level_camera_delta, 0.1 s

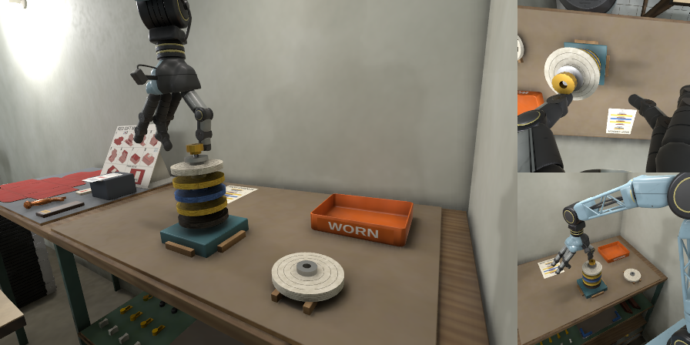R -179 55 622, 0 100 0, -84 0 54, 99, tips 0 -67 175, 30 124 157, 0 55 178, -30 125 157. Base. Camera 278, -2 22 98, 100 7 0

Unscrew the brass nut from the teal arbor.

R472500481500501500487t500514501i500501499m500500500r500500500 B500500501
